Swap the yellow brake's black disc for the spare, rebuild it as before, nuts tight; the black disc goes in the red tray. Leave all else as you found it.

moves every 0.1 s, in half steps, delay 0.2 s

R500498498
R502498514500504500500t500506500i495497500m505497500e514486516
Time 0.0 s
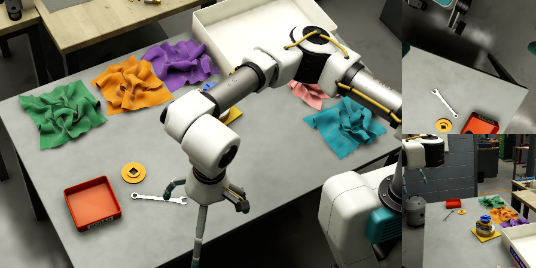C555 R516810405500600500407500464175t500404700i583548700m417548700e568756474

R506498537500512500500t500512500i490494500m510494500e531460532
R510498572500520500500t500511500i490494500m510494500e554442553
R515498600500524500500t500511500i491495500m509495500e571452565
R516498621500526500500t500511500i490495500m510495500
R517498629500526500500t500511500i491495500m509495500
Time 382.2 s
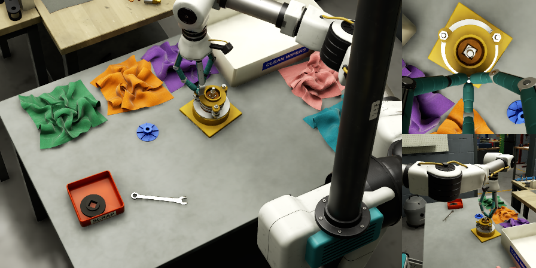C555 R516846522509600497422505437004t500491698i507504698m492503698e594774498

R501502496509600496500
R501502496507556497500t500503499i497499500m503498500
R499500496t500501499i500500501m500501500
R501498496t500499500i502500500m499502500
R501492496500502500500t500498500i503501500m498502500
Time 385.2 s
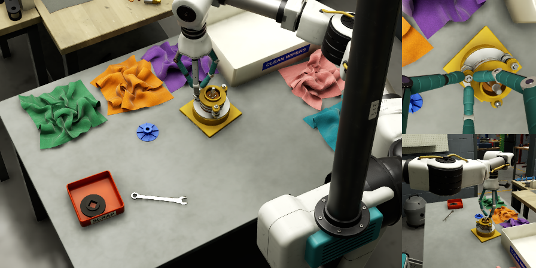C555 R516844522509600497590490457015t500486699i511506699m488507700e594770498

R498496498487356503500
R498498498487354503500
R500498498487354503500
R501498496487356505500
R501498496487356505500
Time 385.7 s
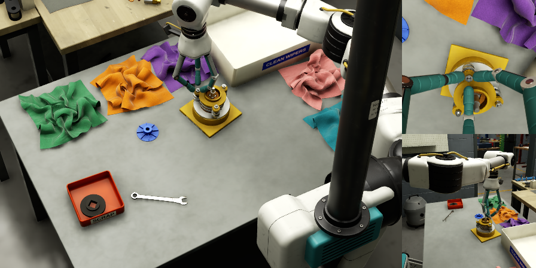C555 R515844522509600498583494556015t500486699i511506699m488507700e594768499

R500498498487356503500
R500498498487356503500
R498496498487356503500
R498496498485354503500
R498496498487354503500
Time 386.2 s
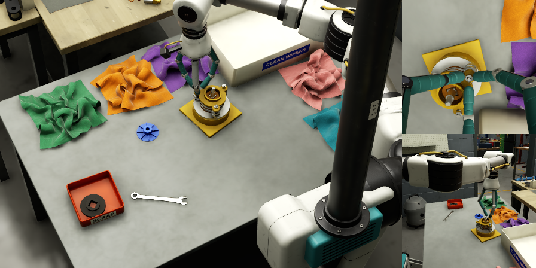C555 R516844522509600498495503600015t500486699i511506699m488507700e595767499

R498498498489380504500
R500498498493424503500
hold
hold
hold
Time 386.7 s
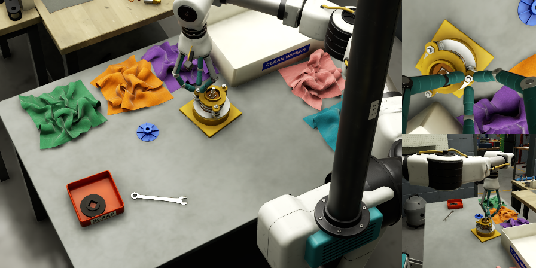C555 R515844522509600497423508563015t500486699i511506699m488507700e595766499

hold
R498506498500498498500
R500516498500496498500t500502500i498499500m503499500
R501516496t500504500i496498500m505498500
R500510498500498500500t500504500m505498500
Rt500504500i501500500m501500499
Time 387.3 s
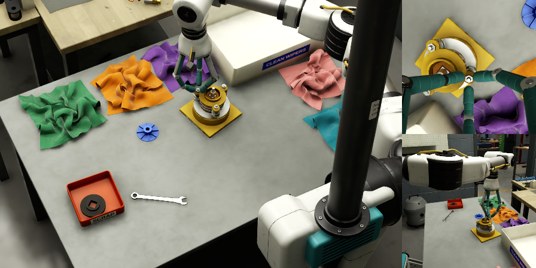C555 R516845522509600497421509560013t500487699i511506699m488506700e594766499

R498502498500506500500t500502499i496498498m505497498
R498502498504546499500t500506497i490494496m511494495
R498500498509590498500t500507497i489494496m511493496
R499500496513624497500
R499500496513638497500i489497496
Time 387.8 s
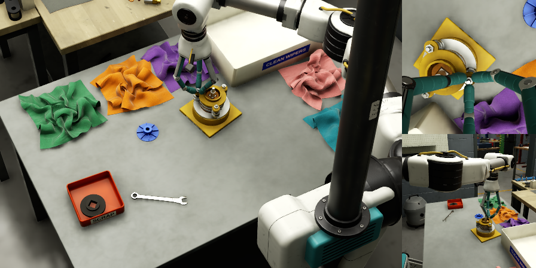C555 R516846522509600497424509565008t500490699i509505699m491505699e594767499

R500500498513644497500i488499496m509492496
R500500498513646497500
R500502498513648495500t500503499i492500498m507492497
R501502496513648495500
R501504496513646495500t500504499i495496499m507496498
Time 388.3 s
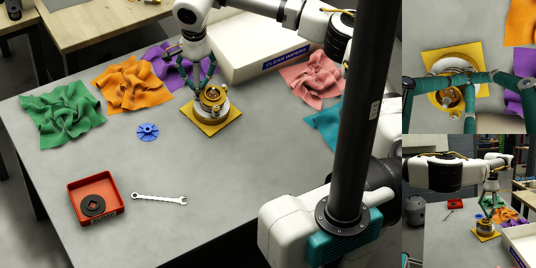C555 R516846522509600497507502600003t500492698i507504698m493505699e594768499

R499504496515646495500i495495498
R499504496515646495500m507496497
R499504496515646495500
R498504498513646497500i494496498
R498504498513648497500
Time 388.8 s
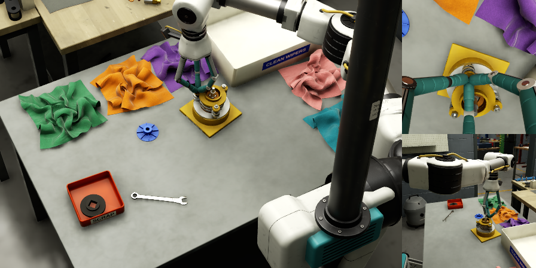C555 R516845522509600497589493544000t500492698i505504697m495503698e594769498

R498504498513648497500
R500504498515648495500
R500504498515646495500
R500504498513646495500
R500504498513646495500
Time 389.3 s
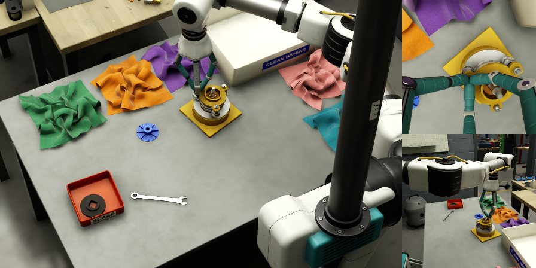C555 R516845522509600497583491445000t500493698i506504698m495503698e594771498

R500504498513646495500
R500504498515648495500
R500504498515648495500
R502504498513648495500
R503504497513646495500
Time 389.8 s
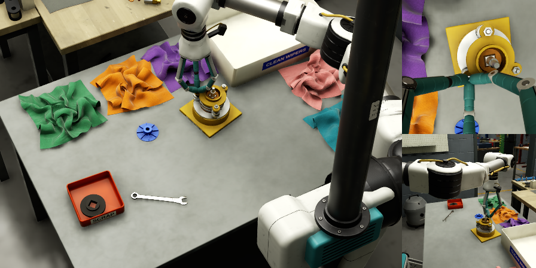C555 R515845522509600497494498400000t500493698i506504698m496503697e594772498

R503504497513646495500
R501504496513646495500
R501504496513646495500
R501504496513640497500
R501504494509602496500
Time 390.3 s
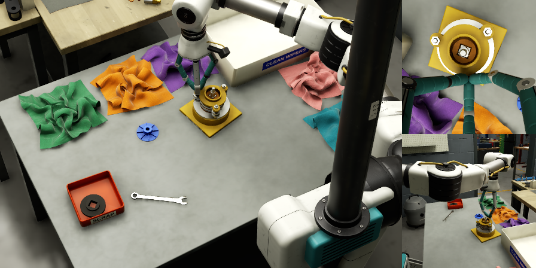C555 R515845523509600497411507454000t500492698i506503698m496502697e594774498

R501504494
R501502494502522498500t500502499i497498499m503499499
R501498496t500498501i502501501m497502501
R501492496t500495501i506503502m493504502
R501486496t500495501i507503502m492504502
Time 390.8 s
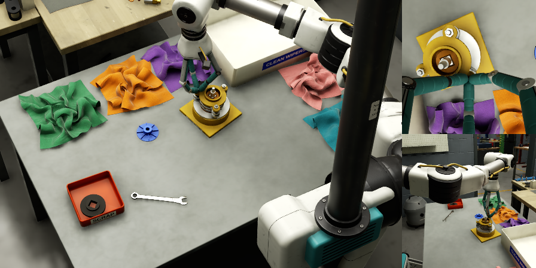C555 R515845523509600497402510517001t500492698i506503698m495503697e594776497

Ri506503501m494503501
R499490496i502501500m498501500
hold
Rm501500500
hold
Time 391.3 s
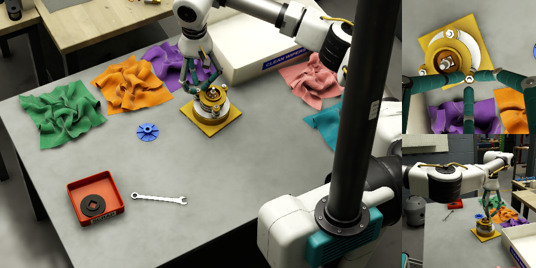C555 R516844522509600497402509518016t500486699i513507700m487507699e594775497

hold
R498498498496456501500
R500498498491410502500
R500498498489374504500
R500496498487360503500
R498496498487356503500
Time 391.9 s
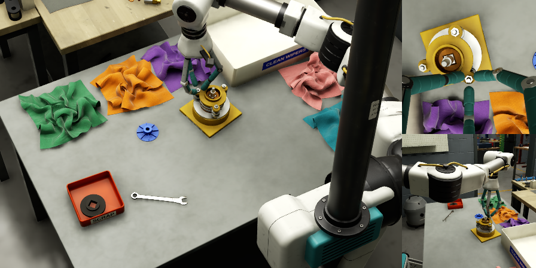C555 R516844522509600497400509498016t500486699i513507699m488507699e594775497

R498496498487356503500
R498498498487356503500
R500498498487356505500
R500498498487356505500
R500498498487356503500
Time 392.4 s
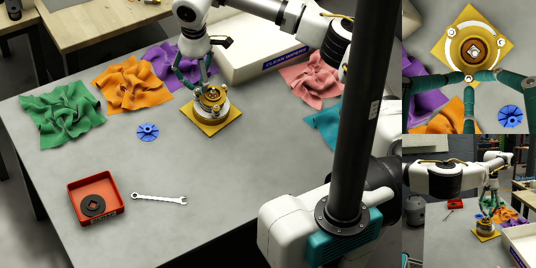C555 R515844522509600497449503414016t500486699i513507699m488507699e594772498

R500498498487356503500
R498498498487356503500
R498496498485356503500
R498496498487356503500
R500498498487356503500
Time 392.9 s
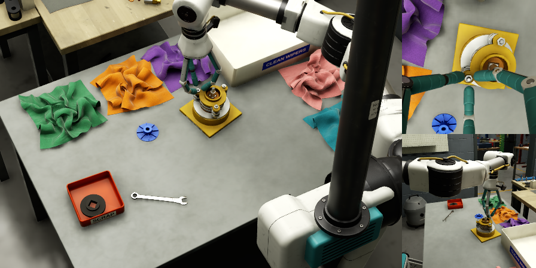C555 R516844522509600497547493412016t500486699i513507699m488507699e595770498

R500498498487354505500
R500498498485354505500
R500498498487356505500
R500498498487356503500
R500496498487356503500
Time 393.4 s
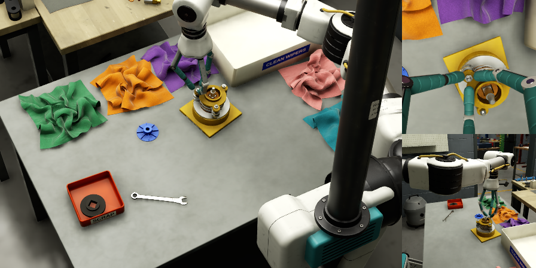C555 R516844522509600497600491497016t500486699i513507699m488507699e595769499

R499496496487356503500
R499498496485356503500
R498498498485356503500
R498498498487356505500
R498496498487356505500
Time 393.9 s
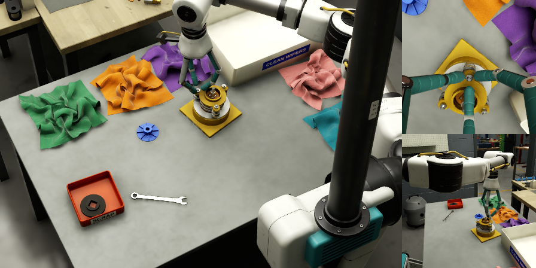C555 R516844522509600497554497584016t500486699i513507699m488507699e595767499

R500496498487356505500
R500498498487354503500
R500498498487362503500
R500498498491400502500
hold
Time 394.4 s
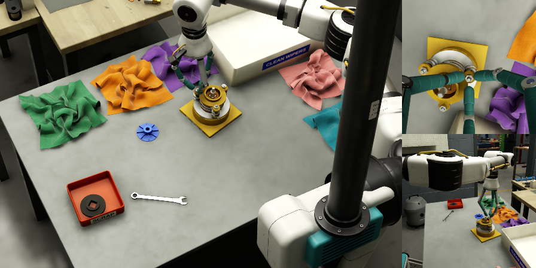C555 R516844522509600497455506589016t500486699i513507699m488507699e595766499

hold
hold
hold
hold
R498506498498496500500
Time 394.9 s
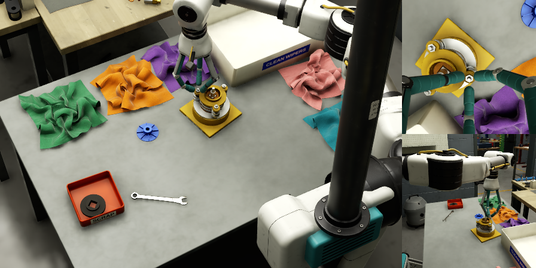C555 R516844522509600498422509562016t500486699i513507699m488507699e595766499

R498514498498494500500t500502500i498499500m502499500
R498514498t500504500i496498500m504498500
R500508498t500504500i496498500m504498500
Rt500504500i496498500m504498500
R500500498502506500500t500501499i498499499m501499499
R498500498504546499500t500505498i493496497m507495497
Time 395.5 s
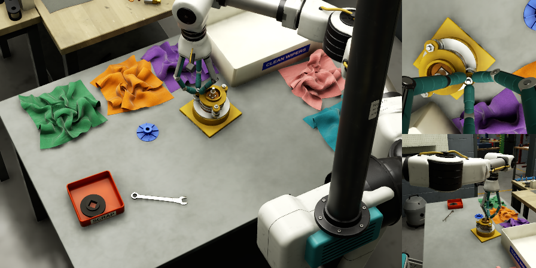C555 R516846522509600497420509559009t500489700i510506700m491506700e594767499

R498500498509590498500t500508497i489494495m511493495
R498500498511624496500i490494496
R501500496513638495500t500506498i492496497m507495497
R501502496513644495500i496498499m504496499
R501504496513646495500t500506498i494497498m506495498
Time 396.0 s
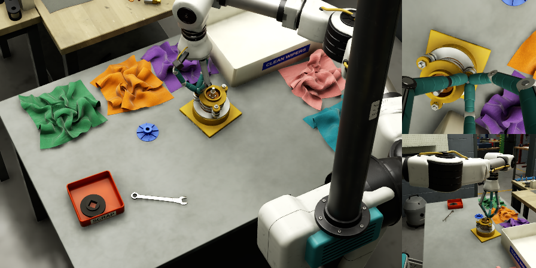C555 R515846522509600497458506590001t500491698i505502697m495504698e594767499

R501504496513646495500
R501504496513646495500
R501504496513646495500
R499504496513646495500
R499504496513646495500
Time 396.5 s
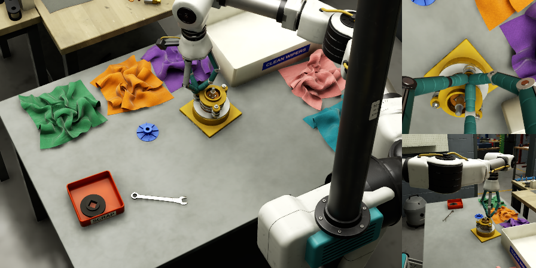C555 R516846522509600497556497583001t500492698i505503697m495505698e594768499

R499502496515646495500
R499502496515646495500
R499502496515646495500
R499502496513646497500
R498502498513646497500
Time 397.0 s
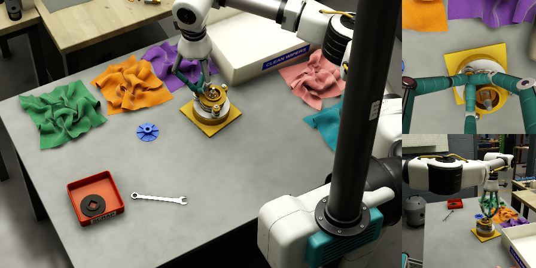C555 R516846522509600497599490493001t500493698i506503698m496505698e594770498

R500502498513646495500
R500502498513646495500
R500502498513646495500
R500502498515646495500
R500502498515646495500
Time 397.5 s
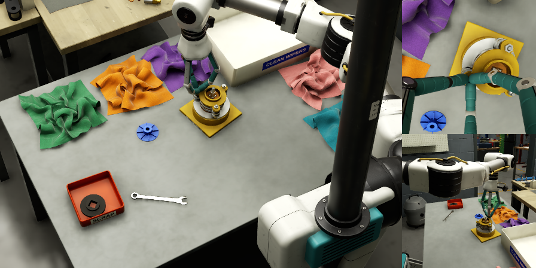C555 R515846522509600497544493411001t500493698i506503698m496505698e594771498

R501502496513646495500
R501502496513646495500
R501504496513646495500
R501504496513646495500
R501502496513646495500
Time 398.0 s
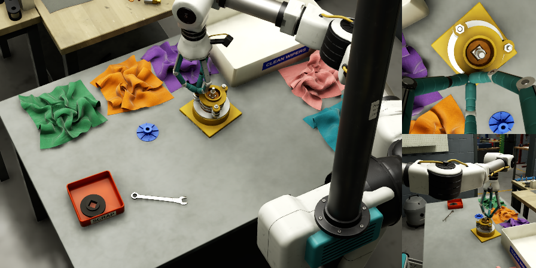C555 R515846522509600497445502416001t500492698i507502698m497505698e594773498

R501502496513646495500
R501502496513638495500
R501504496509600496500t500506498i491498498m504495498
R499502494505556497500t500505498i493499498m503496498
R499500496t500502499i498500499m501498499
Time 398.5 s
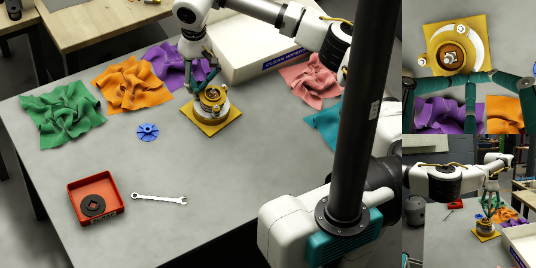C555 R516846523509600497400509502001t500492698i507502698m497505698e594775497

R499498496t500499500i501500500m500499500
R501490496t500499500i502501500m499500500
R501484496t500498500m498501500
Ri502501500
Rt500499500i501501500
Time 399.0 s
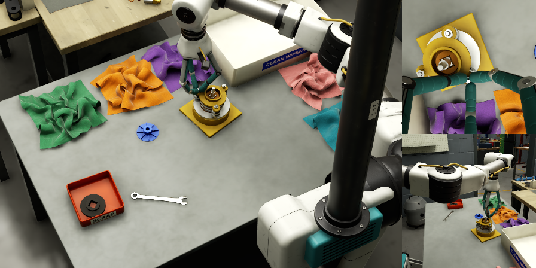C555 R516845522510599497402510518005t500490698i509502698m495506698e594776497

Rt500499501i502502501m496501501
R498496498t500498501i502503501m495501501
Rt500498501m495500501
Ri501502501m497500501
Rt500499500
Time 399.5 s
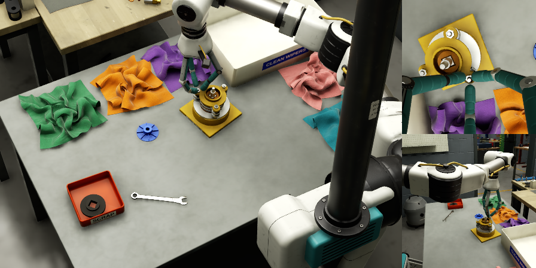C555 R516844522510599497402510518012t500488699i511505699m490507698e594775497

R498494498
R498490498
R498486498
R501484496
R501482496
R500480498
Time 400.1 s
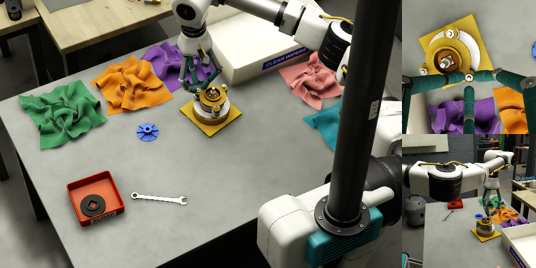C555 R515843522510599497402510518015t500486699i512507700m488507699e594774497

R500480498
R500482498498476502500
R500484498495434505500
R502486498490396506500
R504488499490374508500
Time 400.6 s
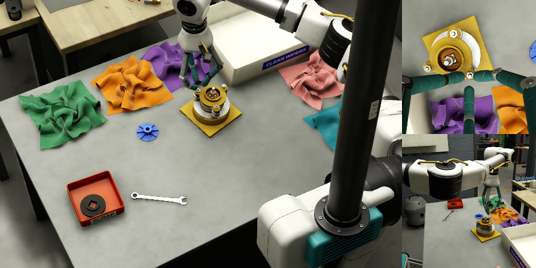C555 R516839522509600497401510511015t500486699i512507700m488507699e594773498

R506488499488366508500
R508490500490364508500
R510490500490362508500
R511492498492362510500
R515492499492362510500
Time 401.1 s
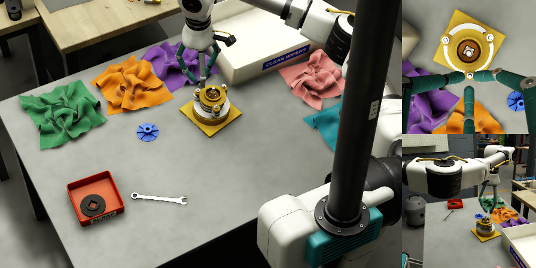C555 R517837523507600497429502429015t500486699i512507700m488507699e597771499

R516494501492362508500
R518494502494362509500
R518496502494362509500
R522496503496362509500
R524498503496362509500
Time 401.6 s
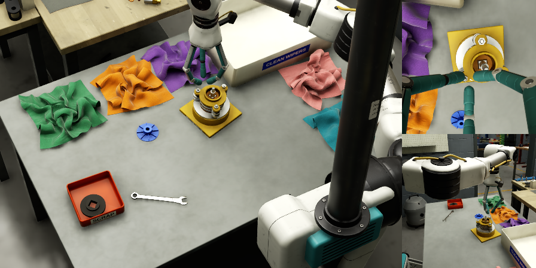C555 R520836523503600496520495402015t500486699i512507700m488507699e602769499

R526498504496360509500
R526496504495360511500
R526496504497362512500
R526496504499362512500
R524498501500362510500
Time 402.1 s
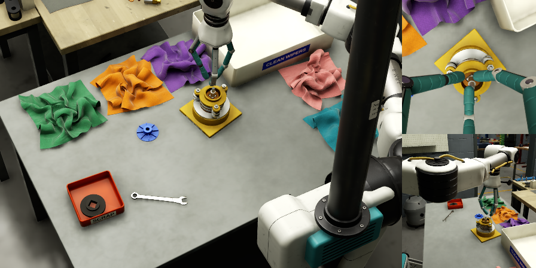C555 R525836524501600495593498464015t500486699i512507700m488507699e608768500

R522500503502362511500
R518500502502360511500
R518500502502360511500
R516502501502362511500
R514504501504362511500
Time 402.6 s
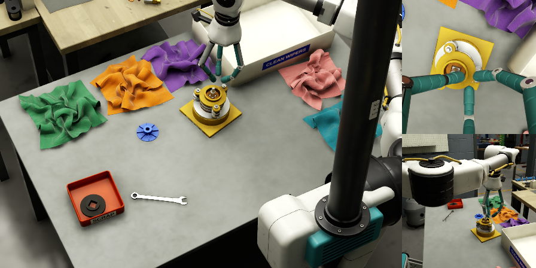C555 R529836525498600495581505558015t500486699i512507700m488507699e615768500

R512506501503362513500
R512506501505362513500
R510506500506362511500
R508508500508362512500
R506510499506384510500
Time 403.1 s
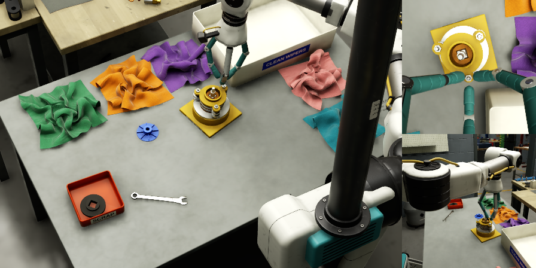C555 R532838526495600494496506600015t500486699i512507700m488507699e619768499

R504512499505426507500
R502512498
R500512498
R500512498
R500512498
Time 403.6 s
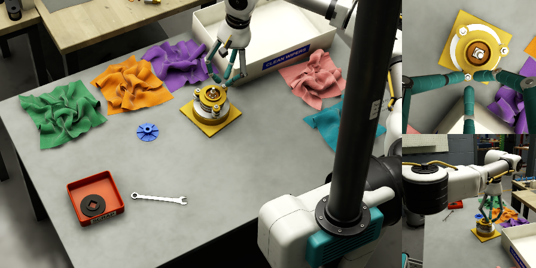C555 R533840526493600494439501579015t500486699i512507700m488507699e621770499

R500510498
R498508498
R498506498
hold
hold
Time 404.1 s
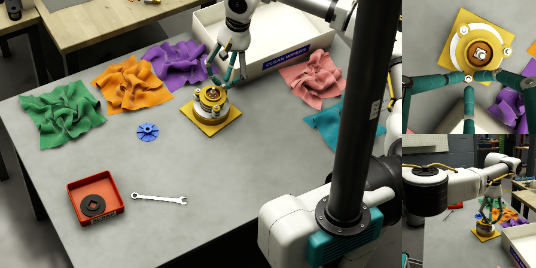C555 R533843526493600494439501579015t500486699i512507700m488507699e622771499

hold
R501498496502480500500
R501498496503462503500
R500506498502462502500
R500512498t500502500i497499500m502499500
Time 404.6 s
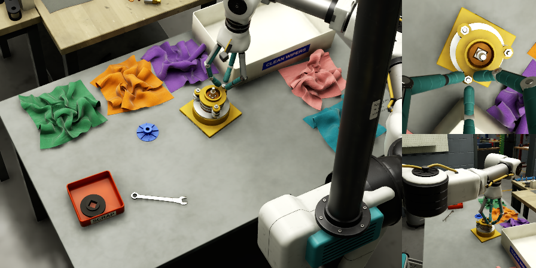C555 R533844526493600494435500576015t500486699i512507700m488507699e622771499

R500514498500490500500t500504500i495498500m504498500
R498508498t500504500i495497500m504498500
Rt500501500i501500500m504497500
R498502498500508498500t500503499i496497499m503498499
R500502498497546495500t500507497i491494496m508495496
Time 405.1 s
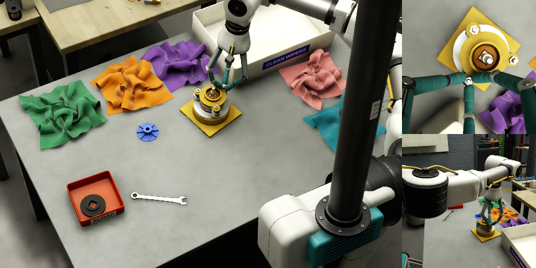C555 R533845526493600493425499566009t500489700i508505700m491506700e621772499

R501502496495590493500
R501502496492624492500i491496497
R501500496492640492500
R500500498490646490500
R498500498490646490500
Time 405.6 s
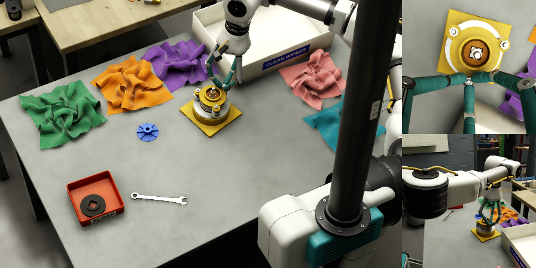C555 R533846526493600493465504593007t500490699i508505699m492505699e621772498

R498500498490646490500
R499500496490646490500
R501500496490648490500
R498500498490648490500
R499500496492648490500
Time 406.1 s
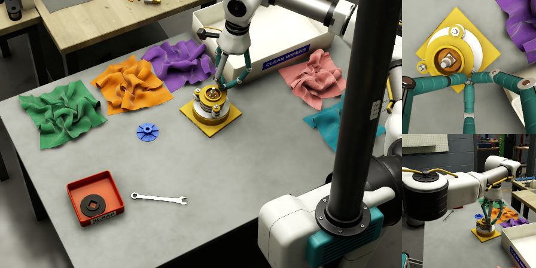C555 R533846526493600493562510578007t500490699i508505699m492505699e621774498

R501500496492646490500i489498496e500502500
R501500496490646490500t500505499i487501496
R501500496490648490500
R501500496490648490500i488502497m508493497
R501500496490646490500
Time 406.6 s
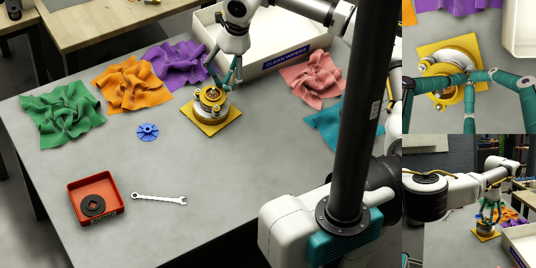C555 R533846526493600494599506485007t500491699i509502699m491506699e621775498

R501500496490646490500
R499500496490646492500
R499500496490646492500
R497500495490646492500
R497500497490646490500i490501497m504489497
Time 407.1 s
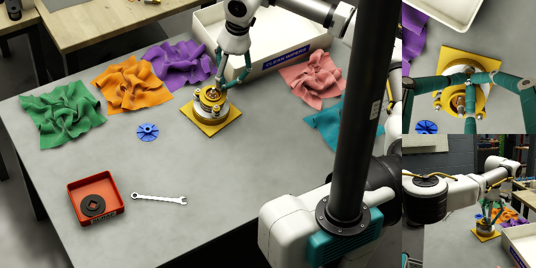C555 R533846526493600494537497407006t500490699i508504699m494508699e621776498

R497500497490646490500
R497500497490646490500m501487498
R496500499490648490500
R496500499490648490500
R498500500492646490500
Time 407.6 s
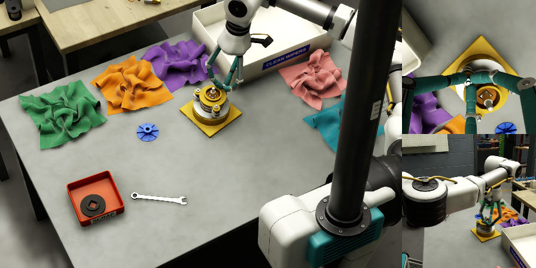C555 R534846526493600493439490421007t500490699i507505698m492507699e621778497

R498500498492646490500i494496498m508495496
R500500498492638490500t500507498i495495499m509497497e500506498
R500500500493600494500
R500500500497556497500t500505498i496499499m507497497
R500498498t500501499i498500499m502498499
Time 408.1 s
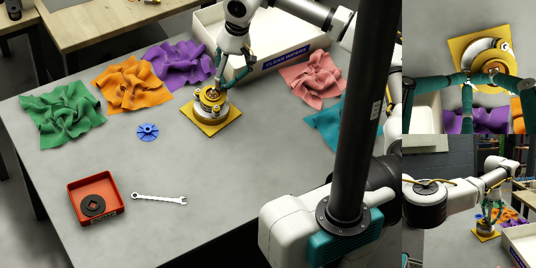C555 R533846526493600494401494511006t500490699i506505698m490503699e621780497

R500494498t500499500i499500499m499499500
R500488498t500499500i500501500m498500500
R500482498t500498500i501501500m498500500
Ri501501500
R498490498t500498500i503501500m499502500
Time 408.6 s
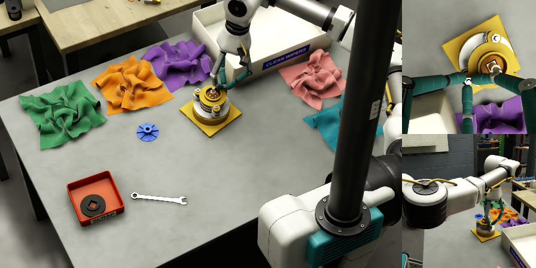C555 R533845526493600494404495527009t500489699i507506698m489503699e621779497

Ri503500501
Ri503500501m500502500
Ri502500501
Ri502500500m500501500
R500498498502476500500m500501500
R500498498505432503500i501500500
